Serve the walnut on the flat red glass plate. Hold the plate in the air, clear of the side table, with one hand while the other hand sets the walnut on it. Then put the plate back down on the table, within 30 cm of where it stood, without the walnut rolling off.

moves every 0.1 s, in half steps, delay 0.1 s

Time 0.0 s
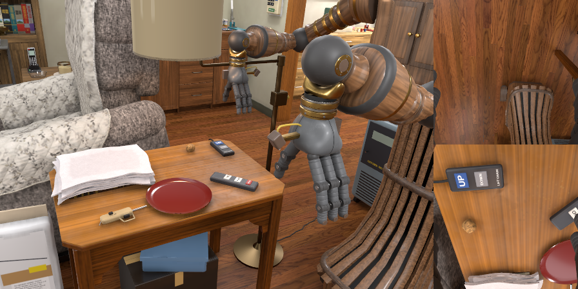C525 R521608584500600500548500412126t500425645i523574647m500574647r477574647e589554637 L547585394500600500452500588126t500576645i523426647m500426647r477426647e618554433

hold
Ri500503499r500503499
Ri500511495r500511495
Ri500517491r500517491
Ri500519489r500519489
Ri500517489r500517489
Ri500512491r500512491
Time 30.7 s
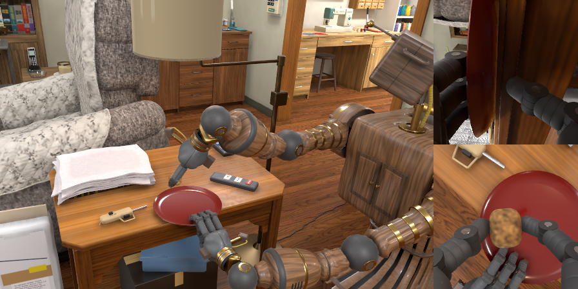C525 R478630475455586525529488595026t500477645i523596635m500520646r477592638e562617513 L496668475447495585497600504012t500508637i523479644m500479644r477479644e608668451

L500502500502500502500t500497500i500507499m500508499r500507499
L500502500502500502500t500496500i500509499m500510498r500509499
L500502500504500502500t500500502i500507499m500507499r500506499
L500502500504500502500t500494499i500510498m500510498r500509498
L500502500504500502500t500491496i500510497m500511497r500510497
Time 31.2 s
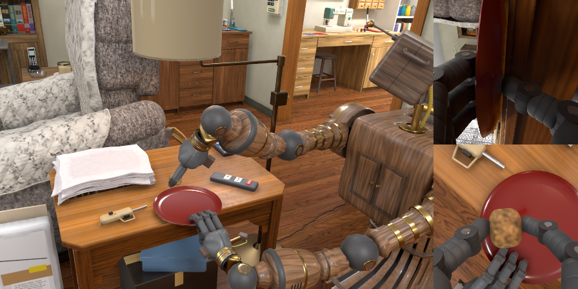C525 R478630475455586525529488595026t500477645i523596635m500520646r477592638e562617513 L496666475447490584494600508001t500504638i523485645m500486645r477486644e608667451

L500500502504500502500t500489494m500511496
L500500502504500502500t500486492i500513496m500514495r500513496
L500500500504500502500t500485491
L500498500504500502500
L500496500504500502500t500484491i500513495
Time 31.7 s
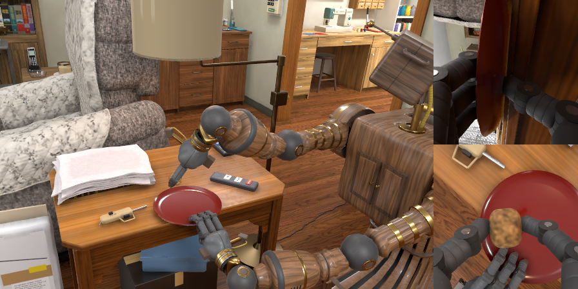C525 R478630475455586525529488595026t500477645i523596635m500520646r477592638e562617513 L496666475447485584492599512000t500504639i523488645m500488645r477488645e608667451

L500496500502500502500m500513495
L500496500502500502500t500483490r500512495
L500496500502500502500
hold
hold
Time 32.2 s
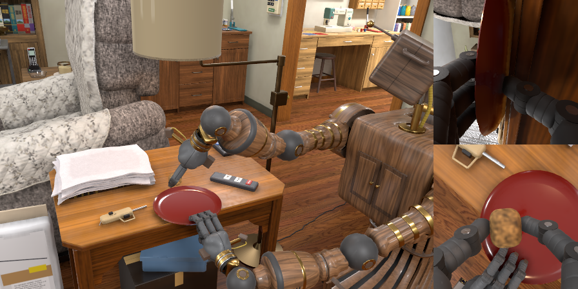C525 R478630475455586525529488595026t500477645i523596635m500520646r477592638e562617513 L496666475448483583491598515000t500504639i523488645m500488645r477488645e608667451

hold
hold
hold
hold
hold
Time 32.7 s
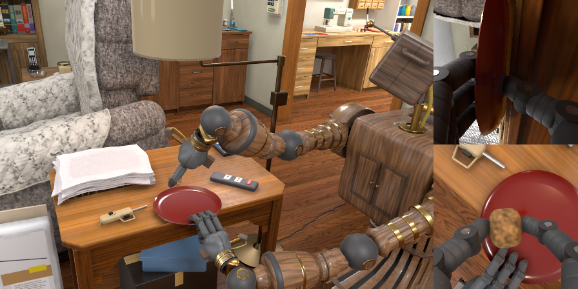C525 R478630475455586525529488595026t500477645i523596635m500520646r477592638e562617513 L496666475448483583491598515000t500504639i523488645m500488646r477488645e608666451

L500494500502500502500
L500492500504500504500
L502486500508500506500
L502478500510500507500
L500464496510498507500
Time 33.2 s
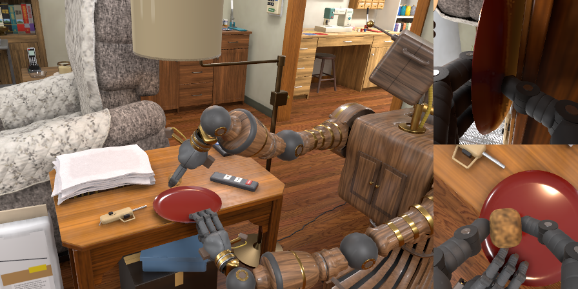C525 R478630475455586525529488595026t500477645i523596635m500520646r477592638e562617513 L496663475448477582488597519000t500504639i523488645m500488646r477488645e608666451

L495450490510496505500
L493444480508490504500
L488442471504486504500
L484450465502482502500
L484460467502482502500
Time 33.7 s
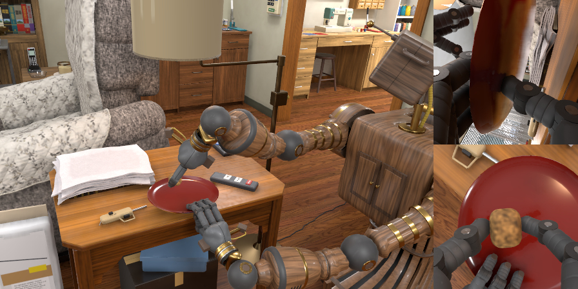C525 R478630475455586525529488595026t500477645i523596635m500520646r477592638e562617513 L492649469441471575482596523000t500504639i523488645m500488646r477488645e609668451

R502498502 L489476477502486502500
L493484484500492502500
hold
L500494500502498502500
hold
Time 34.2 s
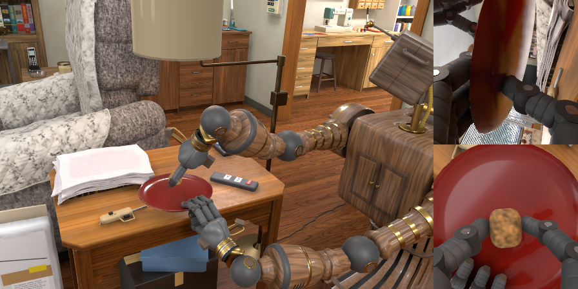C525 R478630476455586525529488595026t500477645i523596635m500520646r477592638e562617513 L490646465436471571480596522000t500504639i523488645m500488646r477488645e609668450

hold
R498512500
R496526502
R496534502 L500498500
R498532502
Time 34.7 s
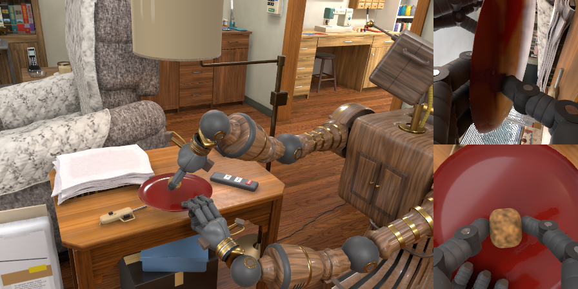C525 R478634476455586525529488595026t500477645i523596635m500520646r477592638e562620513 L490646465436470571480595522000t500504639i523488645m500488646r477488645e609669451

R500524502
R500514500t500502500r500503497
R502506500t500501500m500499500r500501499
Rt500499500m500501500r500501500
Rt500498500m500502500
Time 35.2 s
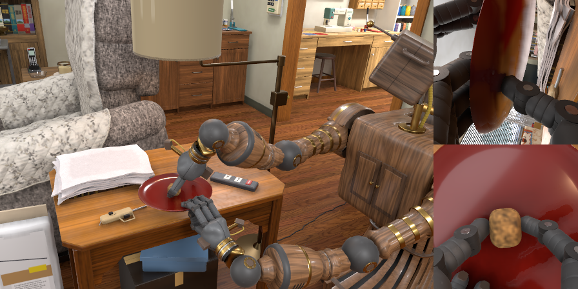C525 R478639476455586525529488595027t500476645i523596635m500521647r477590640e562626513 L490646465436470571480595522000t500504639i523488645m500488646r477488645e609668450

R500498500t500496500m500504500
Rt500495500m500505500r500501499
Rt500490500i500503497m500511500r500506496
Ri500505496r500508494 Lt500483490i500512496r500512496
Ri500506495r500509493
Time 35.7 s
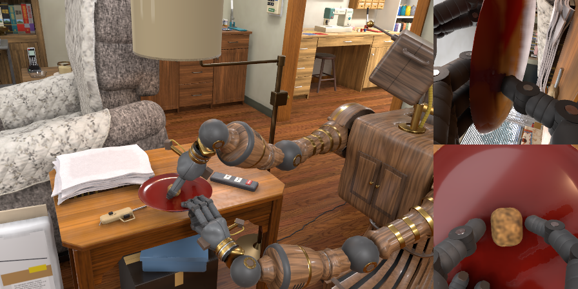C525 R478639476455586525529488595041t500470645i523596634m500528647r477594636e562626513 L490646465436470571480595522000t500504639i523488645m500488646r477488645e609668450

Rr500506495
Rt500497500i500502498r500504496
Rm500501500
R502496500t500495500i500501499m500504500r500502498
R506488500500502500500t500488499i500503497m500510500
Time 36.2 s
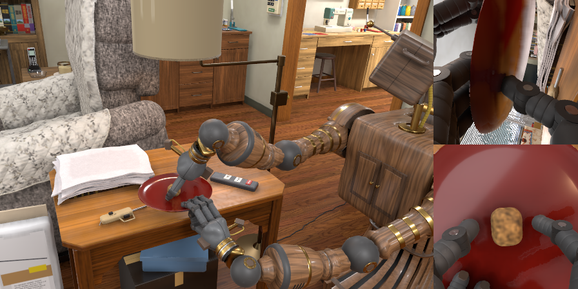C525 R478639476455586525529488595052t500464645i523600632m500534647r477599632e562626513 L490646465436470571480596522000t500504639i523488646m500488646r477488646e609668450

R510474497t500490500r500503498
R510450493500498502500t500493500i500503497r500504496
R507432490500494502500t500498500i500503497r500503497 L502498502
R503424488500492504500r500502498 L504500506502504502500
R499428488500490506500 L507506512502506502500
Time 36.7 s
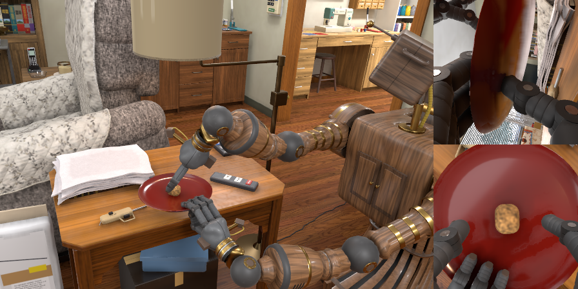C525 R479625474453585524526488596069t500455645i523600631m500542647r477603629e563613512 L491646465437470571480595522000t500504639i523488646m500488646r477488646e609668450

R499444490500490506500 L511514519500510502500
R500462496 L516526529500514500500
R500482498500498502500 L518534533500516500500
L518542533502516500500
L513544525502514502500
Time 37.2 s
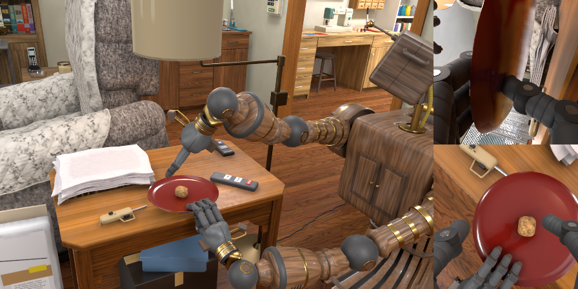C525 R479616472449583522522488597069t500456645i523600631m500543647r477603629e564605513 L494653472445470578483595524000t500504639i523488646m500488646r477488646e609668451

L507544518500510502500
L505538510
L502532504e496494496
L500522500e498492496
L500512500e498488496
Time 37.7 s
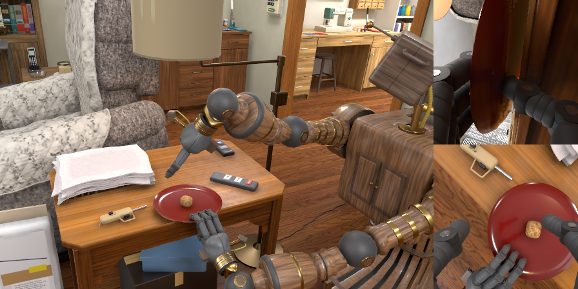C525 R479617472449583522522488597069t500456645i523600631m500543647r477603629e564605513 L496664475449470581484595525000t500504639i523488646m500488646r477488646e606664450

L502504502
L500502502
L500500500
hold
hold
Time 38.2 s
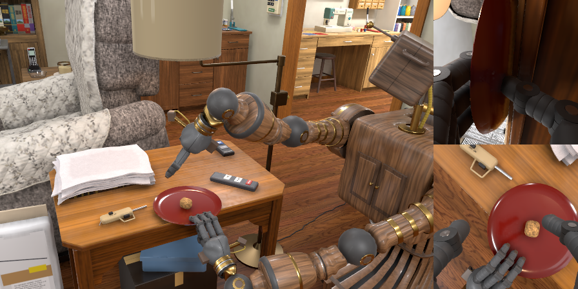C525 R479617472449583522522488597069t500456645i523600631m500543647r477603629e564605513 L496666475449470581484595525000t500504639i523488646m500488646r477488646e605661449

hold
hold
hold
R502496500
hold
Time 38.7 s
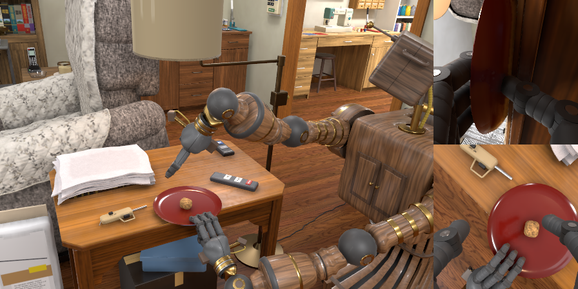C525 R479616472449583522522488597069t500456645i523600631m500543647r477603629e564605513 L496666475449470581484595525000t500504639i523488646m500488646r477488646e605661449

Lt500482489i500512495m500512496r500512495
hold
hold
L500498500500500500500t500491495i500506498m500506498r500506498
Lt500500499i500501500m500500499r500501500
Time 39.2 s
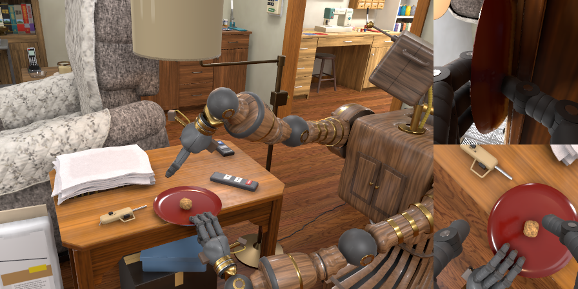C525 R479616472449583522522488597069t500456645i523600631m500543647r477603629e565605513 L496666475449470581484595525000t500504639i523488646m500488646r477488646e605661449

Lt500501500i500499500m500498500r500499500
Lt500502500i500497500m500497500r500497500
Lt500503501i500496500m500496500r500496500
Lt500510503i500491500m500492500r500492500
Lt500516504r500492500
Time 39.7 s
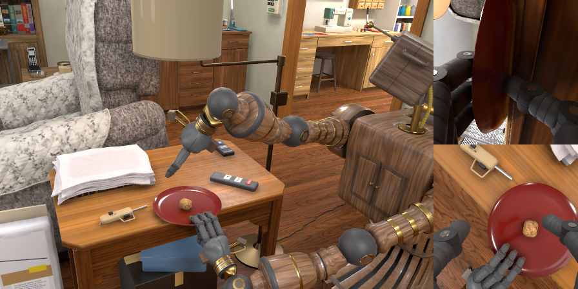C525 R479616472449583522522488597069t500456645i523600631m500543647r477603629e565605513 L496666475449470581484595525005t500507639i523484646m500484646r477485646e605661449

L502500502t500518505m500494500
Lt500512503
L500500500t500506502
L500498498t500507501i500494500m500494500r500494500
L504498494
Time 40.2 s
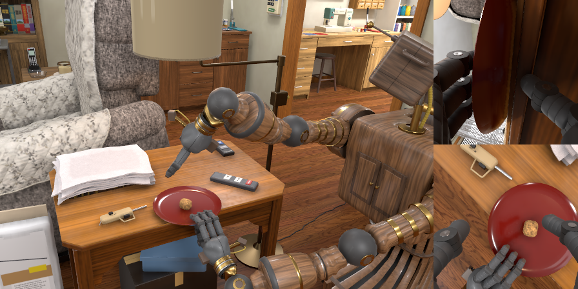C525 R479616472449583522522488597069t500456645i523600631m500543647r477603629e565605513 L496666475449470581484595525030t500524644i523477646m500477646r477477646e605661449

L511498485496500496500
L519494473490500493500
L526488461483500489500
L532480452477500485500
L530470454477500485500
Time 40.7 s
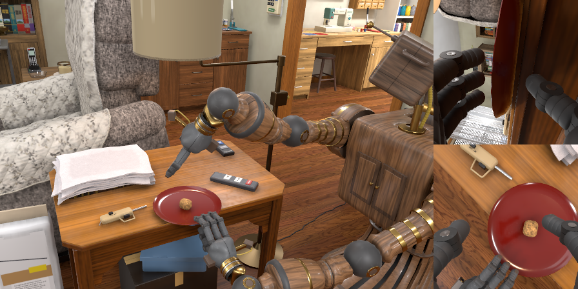C525 R479616472449583522522488597069t500456645i523600631m500543647r477603629e565605513 L501664466447484584492599513039t500529645i523472646m500472646r477472646e612673448

L519454473486500491500
L504452496492500496500
L491466518
L482482531
L478494535
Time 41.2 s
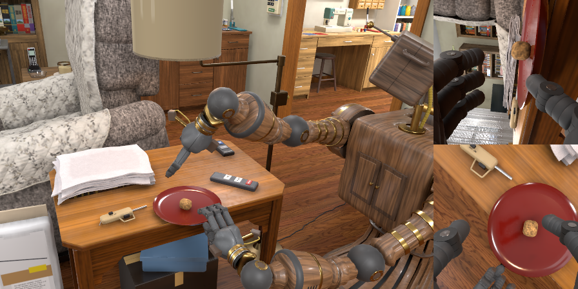C525 R479616472449583522522488597069t500456645i523600631m500543647r477603629e565605513 L501655466447494584496600505039t500529645i523472646m500472646r477472646e611672448

L476496539
L476498541
L476498539
L476498537
L483496525t500509500i500492500m500492500r500492500
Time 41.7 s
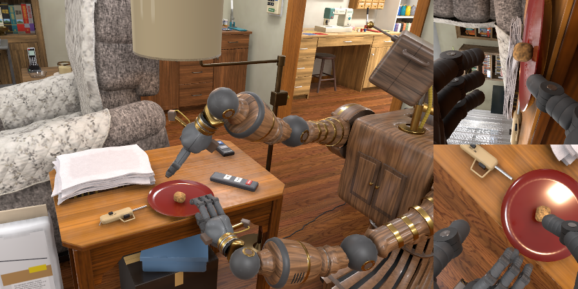C525 R479616472449583522522488597069t500456645i523600631m500543647r477603629e565605513 L495655477447493584496600506039t500529645i523472646m500472646r477472646e607667453

L498492506t500513500i500490500m500490500r500490500
L515482479t500515500
L530470452t500509500
L537462442t500502500
L533468448t500498500
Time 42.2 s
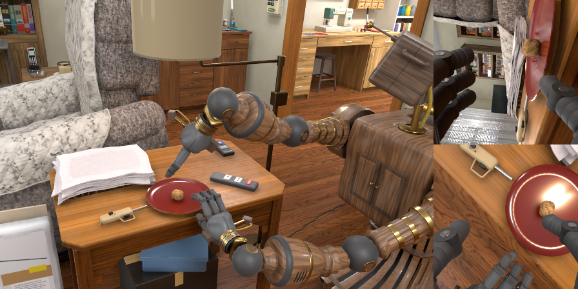C525 R479616472449583522522488597069t500456645i523600631m500543647r477603629e565605513 L499649470447493584496600505062t500542645i523462646m500463646r477463646e609669449

L522478467
L511488485
hold
hold
L500500500
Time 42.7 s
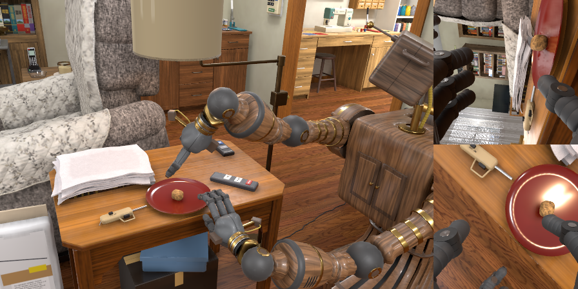C525 R479616472449583522522488597069t500456645i523600631m500543647r477603629e565605513 L502646465447493584496600505060t500540645i523462646m500463646r477463646e611670447

hold
hold
hold
hold
hold
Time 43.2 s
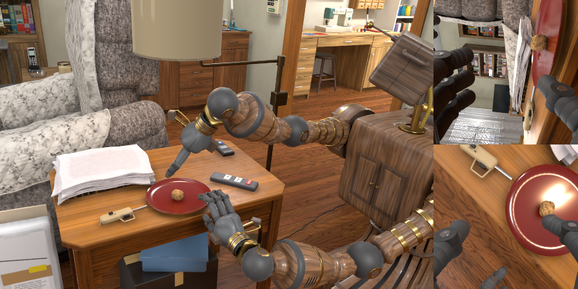C525 R479616472449583522522488597069t500456645i523600631m500543647r477603629e565605513 L502646465447493584496600506060t500540645i523462646m500463646r477463646e611670447

hold
hold
hold
hold
hold
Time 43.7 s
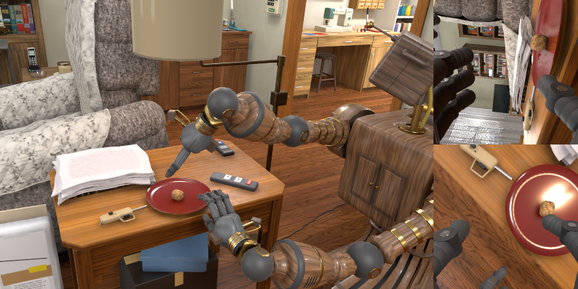C525 R479616472449583522522488597069t500456645i523600631m500543647r477603629e565605513 L502646465447493584496600506060t500540645i523462646m500463646r477463646e611670447

hold
hold
hold
hold
hold
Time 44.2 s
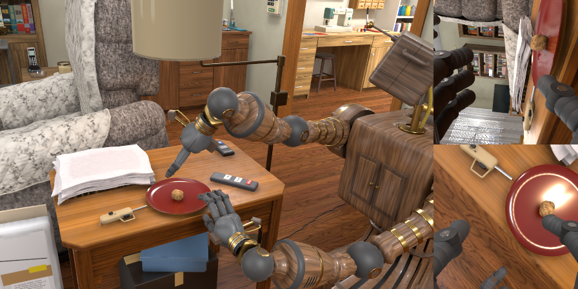C525 R479616472449583522522488597069t500456645i523600631m500543647r477603629e565605513 L502646465447493584496600506060t500540645i523462646m500463646r477463646e611670447

done
